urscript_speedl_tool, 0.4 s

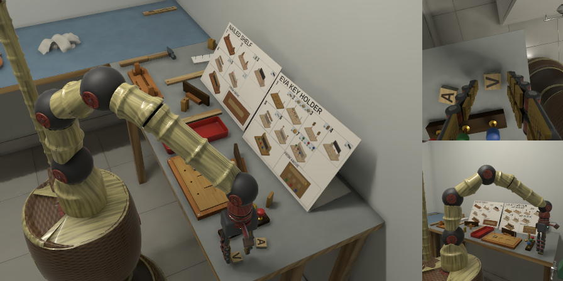R 73 1026 638, 0 100 0, -96 0 -27, 50. Base. Camera 1073, 0 68 74, 100 0 0

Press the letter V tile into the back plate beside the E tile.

speedl(in_tool([-0.001, 0.000, 0.049, -0.01, -0.01, -0.02]), a=5)
rq_move(158)
set_base([0.000, 0.000, 0.000])
